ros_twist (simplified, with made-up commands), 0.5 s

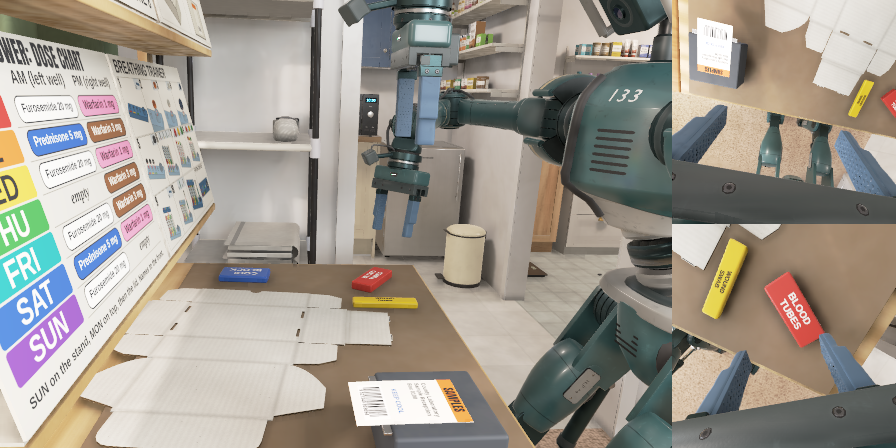R 398 -210 129, 14 13 -98, 62 -78 -1, 70. L 452 162 348, 0 0 -100, 0 -100 0, 110. Base. Camera 596 795 387, -8 -97 -24, -100 7 3

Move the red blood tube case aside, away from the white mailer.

right_twist: {linear: {x: 0.060, y: 0.008, z: -0.087}, angular: {x: 0.01, y: 0.00, z: 0.59}}
right_gripper: {position: 0.070}
left_twist: {linear: {x: 0.000, y: 0.000, z: 0.000}, angular: {x: 0.00, y: 0.00, z: 0.00}}
left_gripper: {position: 0.110}
cmd_vel: {linear: {x: 0.001, y: 0.000}, angular: {z: 0.000}}
